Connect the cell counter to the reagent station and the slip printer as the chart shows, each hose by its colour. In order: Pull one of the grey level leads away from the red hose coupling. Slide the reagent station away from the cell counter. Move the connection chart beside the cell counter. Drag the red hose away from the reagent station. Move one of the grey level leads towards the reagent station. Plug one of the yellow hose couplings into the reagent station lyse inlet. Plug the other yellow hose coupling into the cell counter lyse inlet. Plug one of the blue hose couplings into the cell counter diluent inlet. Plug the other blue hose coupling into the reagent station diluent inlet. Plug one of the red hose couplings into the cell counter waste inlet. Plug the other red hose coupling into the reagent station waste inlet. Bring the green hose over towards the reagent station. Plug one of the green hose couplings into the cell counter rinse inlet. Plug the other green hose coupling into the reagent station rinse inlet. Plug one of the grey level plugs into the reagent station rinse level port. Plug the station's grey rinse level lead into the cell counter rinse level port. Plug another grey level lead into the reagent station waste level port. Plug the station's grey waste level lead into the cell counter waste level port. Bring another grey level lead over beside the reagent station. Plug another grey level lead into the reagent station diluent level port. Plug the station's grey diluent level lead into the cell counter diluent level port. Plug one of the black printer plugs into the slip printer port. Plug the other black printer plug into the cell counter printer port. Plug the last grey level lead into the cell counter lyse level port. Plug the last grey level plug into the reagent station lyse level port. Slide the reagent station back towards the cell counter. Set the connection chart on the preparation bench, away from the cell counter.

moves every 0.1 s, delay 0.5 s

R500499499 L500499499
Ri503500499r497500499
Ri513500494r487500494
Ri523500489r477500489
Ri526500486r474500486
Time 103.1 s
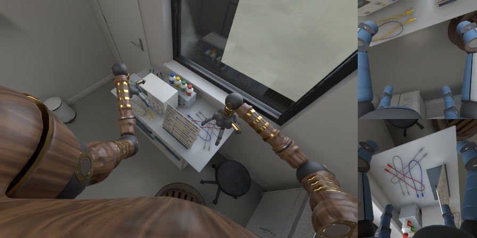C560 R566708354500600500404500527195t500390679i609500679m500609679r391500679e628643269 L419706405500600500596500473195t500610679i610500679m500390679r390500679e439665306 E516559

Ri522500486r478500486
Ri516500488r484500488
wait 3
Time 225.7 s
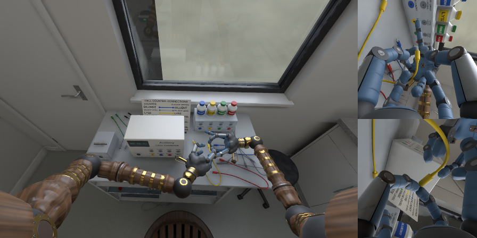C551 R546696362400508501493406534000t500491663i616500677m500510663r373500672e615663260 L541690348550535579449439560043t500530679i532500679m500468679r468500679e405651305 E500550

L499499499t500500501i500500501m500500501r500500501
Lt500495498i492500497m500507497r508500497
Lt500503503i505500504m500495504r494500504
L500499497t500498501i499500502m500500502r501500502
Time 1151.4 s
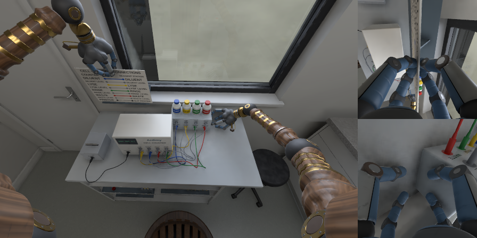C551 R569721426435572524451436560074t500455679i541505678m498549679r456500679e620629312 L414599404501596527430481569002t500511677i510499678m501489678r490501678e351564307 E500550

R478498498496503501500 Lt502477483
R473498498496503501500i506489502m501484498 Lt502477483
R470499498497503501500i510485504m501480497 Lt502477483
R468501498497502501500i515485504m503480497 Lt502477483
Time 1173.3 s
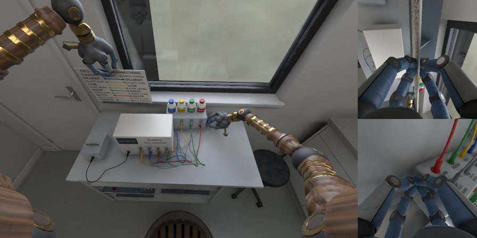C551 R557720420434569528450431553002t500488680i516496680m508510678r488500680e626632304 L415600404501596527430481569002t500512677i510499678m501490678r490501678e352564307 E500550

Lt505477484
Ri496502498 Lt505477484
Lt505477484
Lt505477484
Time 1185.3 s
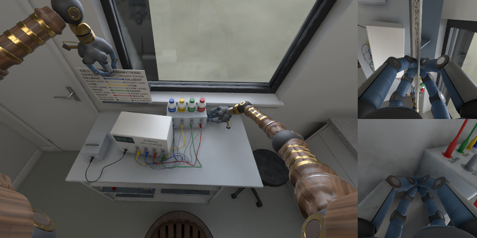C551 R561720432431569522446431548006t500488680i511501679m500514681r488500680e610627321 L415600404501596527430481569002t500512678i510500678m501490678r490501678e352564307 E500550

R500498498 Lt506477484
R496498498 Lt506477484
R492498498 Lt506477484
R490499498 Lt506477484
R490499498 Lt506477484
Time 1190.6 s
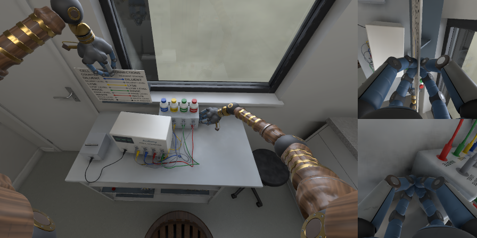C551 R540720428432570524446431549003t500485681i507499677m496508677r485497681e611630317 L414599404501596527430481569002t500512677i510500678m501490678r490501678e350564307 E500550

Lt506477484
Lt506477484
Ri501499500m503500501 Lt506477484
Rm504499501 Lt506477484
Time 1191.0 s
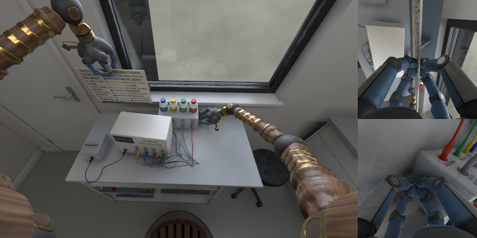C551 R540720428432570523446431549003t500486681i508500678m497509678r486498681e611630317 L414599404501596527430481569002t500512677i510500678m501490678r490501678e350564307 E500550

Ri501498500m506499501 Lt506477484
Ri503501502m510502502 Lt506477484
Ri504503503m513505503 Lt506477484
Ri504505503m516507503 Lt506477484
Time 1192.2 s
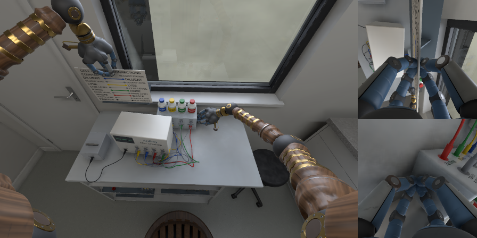C551 R538720428432569523446431549003t500486680i509499679m497509678r486498681e611631317 L415599404501596527430481569002t500512677i510500678m501490678r490501678e351564307 E500550

Ri500501500m516501502 Lt506477484
Rm516500501 Lt506477484
Rm516501501 Lt506477484
Rm514502501 Lt506477484
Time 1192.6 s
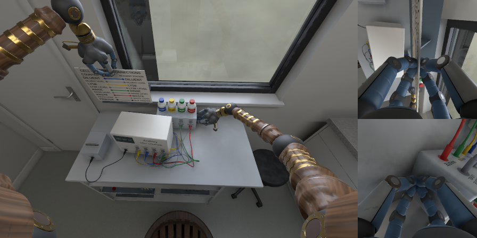C551 R538720428432569522446431549004t500487680i510499679m498510677r486498681e611631318 L415599404501596527430481569002t500512677i510500678m501490678r490501678e351564307 E500550

Rm511504501 Lt506477484
Rm509505501 Lt506477484
Ri496502498m506507500 Lt506477484
Rm504508500 Lt506477484
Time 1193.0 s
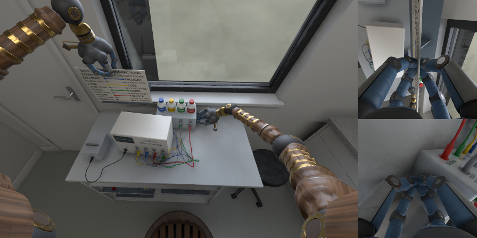C551 R538720428432569523446431549001t500487680i513498680m502508679r487499680e611631317 L415599404501596527430481569002t500512677i510500678m501490678r490501678e351564307 E500550

Rm502508501 Lt506477484
R496498498m500508503 Lt506477484
R493498498m498507505e494497506 Lt506477484
R489498497m498501503e493497506 Lt506477484
R486498496m498496501 Lt506477484
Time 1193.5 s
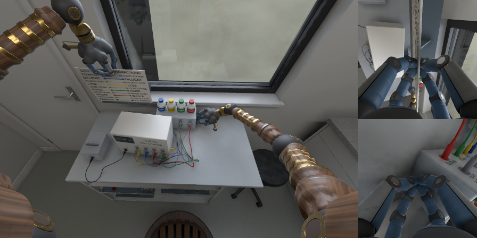C551 R537720427432569522446431549002t500488680i513498680m502509678r487500680e611631318 L415599404501596527430481569002t500512677i510500678m501490678r490501678e351564307 E500550

R483499496m499495500 Lt506477484
R481500495i499504500m501496501 Lt506477484
R479500494i499508500m503501503 Lt506477484
R477501494i499512500m506505503 Lt506477484
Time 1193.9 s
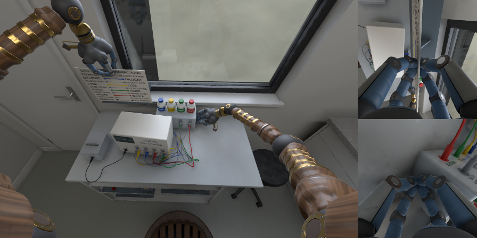C551 R536720427432570523446431548002t500488680i512498679m500510677r487500680e611630318 L415599404501596527430481569002t500512677i510500678m501490678r490501678e352564307 E500550

R474501493i500516500m509510504 Lt506477484
R475501494i500519501m512513503 Lt506477484
Ri501519501m515511501 Lt506477484
Lt506477484
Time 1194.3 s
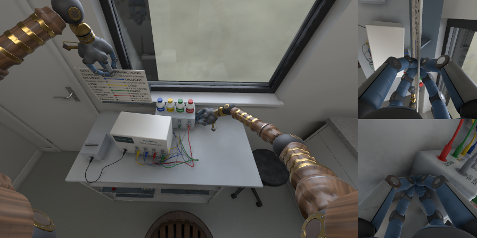C551 R534720427432570523446431548000t500486681i510496678m497505678r485497681e611630318 L415599404501596527430481569002t500512677i510500678m501490678r490501678e351564307 E500550

Lt506477484
R479500496 Lt506477484
Ri503504500m504500503 Lt506477484
Ri504505500m506495501 Lt506477484
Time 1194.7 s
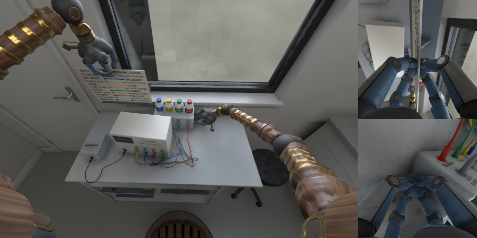C551 R531720426432570523446432549001t500486681i508497679m497507677r485497681e610630318 L414599404501596527430481569002t500512677i510500678m501490678r490501678e350564307 E500550

Ri504506501m508493499 Lt506477484
Ri505510502m510498501 Lt506477484
Ri504515503m510504503 Lt506477484
Ri504519503m504505503 Lt506477484
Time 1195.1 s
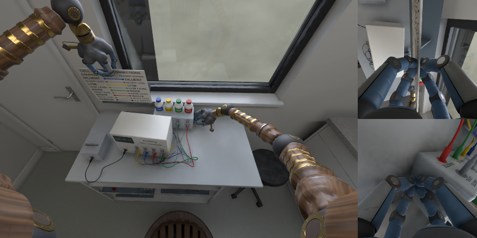C551 R531720426432570523446431549002t500486680i508498679m498508676r486498681e610630318 L414599404501596527430481569002t500512677i510500678m501490678r490501678e350564307 E500550

Ri503519503m502505502 Lt506477484
Ri502518502m501504501 Lt506477484
Ri502519501 Lt506477484
Ri503519500m502502501 Lt506477484
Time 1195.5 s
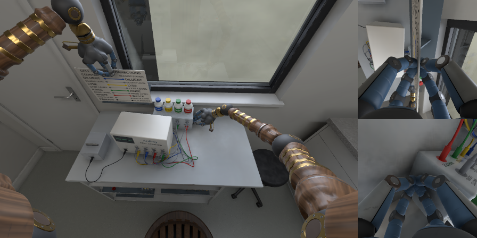C551 R530720426432570523446431549000t500485681i510496678m499504677r485497681e610630318 L415599404501596527430481569002t500512677i510500678m501490678r490501678e351564307 E500550

Ri504519500 Lt506477484
Ri505518500 Lt506477484
Ri506517499 Lt506477484
Lt506477484
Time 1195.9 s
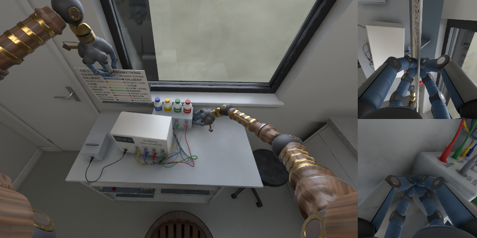C551 R529720426432570522446431549002t500487680i509499679m498508678r485498681e610631318 L415599404501596527430481569002t500512677i510500678m501490678r490501678e351564307 E500550

Ri505516500 Lt506477484
Ri504514502 Lt506477484
Ri500511502 Lt506477484
Ri495508500 Lt506477484
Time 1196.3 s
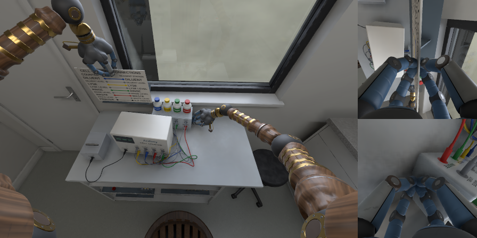C551 R529720426432570522446432549002t500488680i510500679m497509678r485499681e610631318 L415600404501596527430481569002t500512677i510500678m501490678r490501678e351564307 E500550

Ri493506499 Lt506477484
Ri495503500 Lt506477484
Ri497501501 Lt506477484m489543459
Ri500499501 Lt506477484
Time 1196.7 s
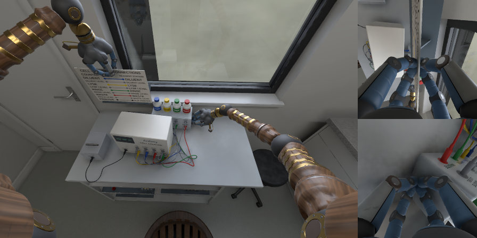C551 R529720425432570522446431548001t500489679i510503677m497510679r485499681e610631318 L415600404501596527430481569002t500512677i510500678m501490678r490501678e351564307 E500550

Ri502497500 Lt506477484
Ri508496501 Lt506477484
Ri511496502m507499499 Lt506477484
Ri503499499m510499499 Lt506477484
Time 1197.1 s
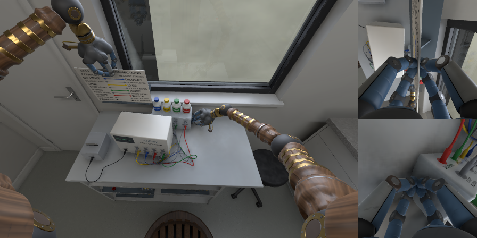C551 R528720426432570522446431549003t500488680i507503679m495511680r485498681e610631318 L415600404501596527430481569002t500512677i510500678m501490678r490501678e351564307 E500550

Ri499500500m512499499 Lt506477484
R495499497i496502499m512500499 Lt506477484
R491499496m511502500 Lt506477484
R487499495i497502499m510503501 Lt506477484
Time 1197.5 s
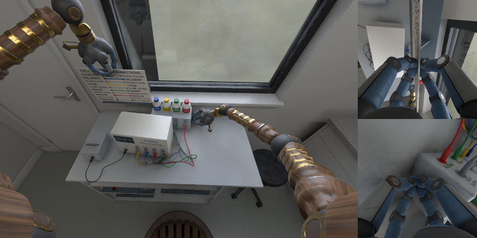C551 R528720426432569522446431549003t500487680i510500679m496510679r486498681e610631318 L415600404501596527430481569002t500512677i510500678m500490678r490501678e352564307 E500550

R483499494m509505503 Lt506477484
R481499493m509507504 Lt506477484
R478500492i498505500m510510506e490499507 Lt506477484
R476500492i499504500m512513507 Lt506477484
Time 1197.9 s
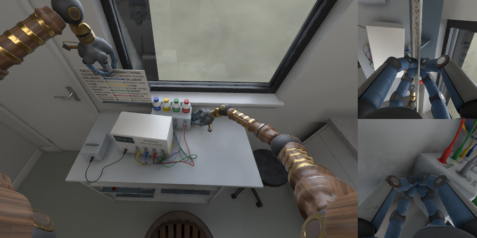C551 R528720426432569522446431549001t500487680i512498679m501508678r487499681e610631318 L415600404501596527430481569002t500512677i510500678m500490678r490501678e352564307 E500550

R473500492m513516508 Lt506477484
R473501492i500504500m516521508 Lt506477484
R474501492m518525509 Lt506477484
Ri501507501m519525509 Lt506477484
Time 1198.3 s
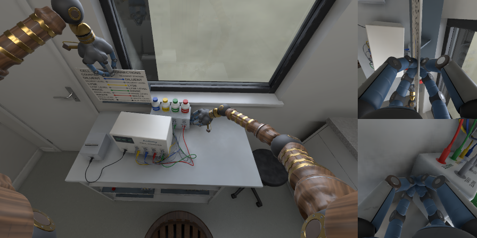C551 R524720425432570523446431549000t500486680i510497679m499506677r486498681e609630318 L415599404501596527430481569002t500512677i510500678m500490678r490501678e351564307 E500550

Ri501510501m520526510 Lt506477484
Ri501512501m520527510 Lt506477484
Ri501509501 Lt506477484
Ri500510501 Lt506477484
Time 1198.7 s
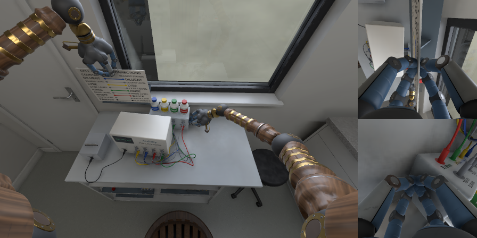C551 R522720424432570524446431549000t500485681i509495678m498505677r485497681e609630319 L414599404501596527430481569002t500512677i510500678m500490678r490501678e350564307 E500550

Ri500513501 Lt506477484
Ri500516501m520527509 Lt506477484
Ri500518500 Lt506477484
Ri500519499m520527509 Lt506477484
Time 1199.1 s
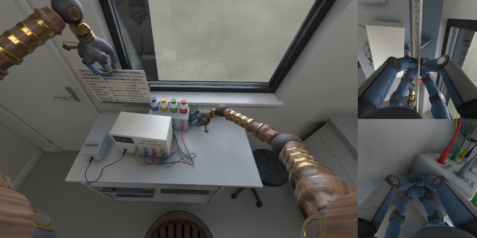C551 R521720424432570523446432549001t500486681i510496678m498506677r485498681e609630319 L414599404501596527430481569002t500512677i510500678m500490678r490501678e350564307 E500550

Ri500518498 Lt506477484
Lt506477484
Lt506477484
Lt506477484
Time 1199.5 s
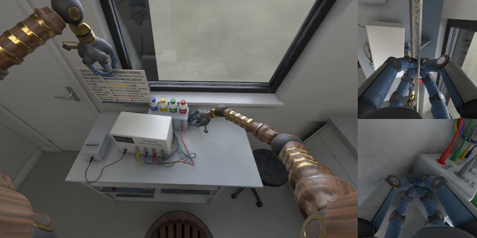C551 R521720423432570523446432549002t500486680i510498679m499508678r486499681e609630319 L414599404501596527430481569002t500512677i510500678m500490678r490501678e351564307 E500550

Ri499498499m501498500 Lt506477484
Rm501497500 Lt506477484
Rm502496500 Lt506477484
Ri499501501m505500502 Lt506477484
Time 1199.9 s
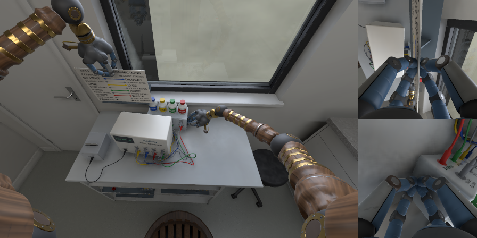C551 R520720423432570523446432549003t500488680i511502679m500511679r487499681e609630319 L415599404501596527430481569002t500512677i510500678m500490678r490501678e351564307 E500550

Ri499504501m508503503 Lt506477484
Ri499506501m510506503 Lt506477484
Ri499507501m513508502 Lt506477484
R497500497i498508500m515511501 Lt506477484
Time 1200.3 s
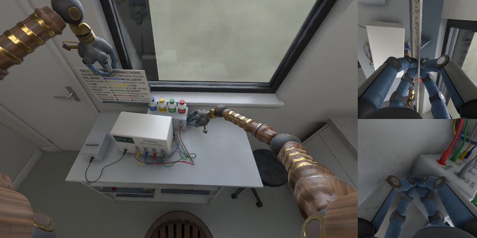C551 R519720423432570523446431549001t500487680i510498678m497507678r486498681e609630319 L415599404501596527430481569002t500512677i510500678m500490678r490501678e351564307 E500550

R509500497i498508499m516512501 Lt506477484
R524497496i498503498m510506500 Lt506477484
R541492493499500500500i496498497m500497499e517498491 Lt506477484
R551488490498500501500i498497498m492491498e524494488 L505497497t506477484
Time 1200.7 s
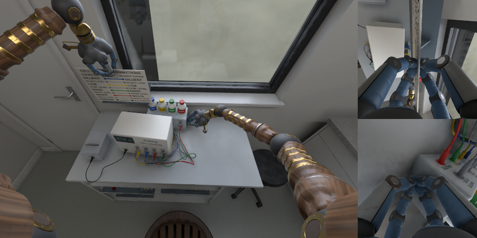C551 R519720423432569523446431549001t500487680i510499680m498508679r485498681e608630319 L415600404501596527430481569002t500512677i510500678m500490678r490501678e351564307 E500550

R553485486m492491498e527494485 L513496497t506477484
R551484483498500501500i499499499m495493498e527494483 L522496497t506477484
R551485481497500501500e525494482 L529496497t506477484
R549486480497500502500e523495482 L536495496t506477484
